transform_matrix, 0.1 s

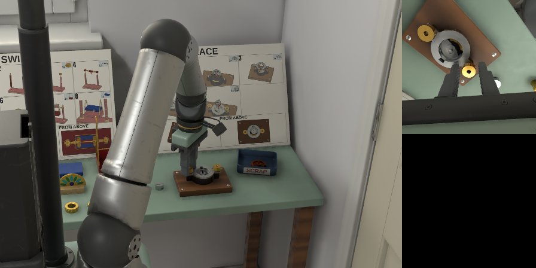R 289 453 57, 0 0 -100, -65 -76 0, 29. Camera -41 -990 995, 21 85 -49, 98 -22 4
matrix: 0.763 -0.646 0.003 0.289 -0.646 -0.763 0.002 0.453 0.001 -0.003 -1.000 0.057; gripper: 0.029

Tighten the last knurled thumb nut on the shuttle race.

matrix: 0.981 -0.195 0.001 0.289 -0.195 -0.981 0.003 0.453 0.001 -0.003 -1.000 0.057
